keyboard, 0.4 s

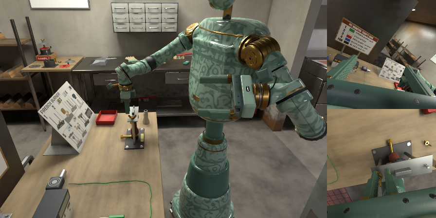R -185 534 991, 1 100 0, -7 0 100, 16. L 106 230 514, -98 7 19, 15 -37 92, 110. Base. Camera 757, 0 47 88, 100 -1 0

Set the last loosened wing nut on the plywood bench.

R> d20 f24 s7 z20
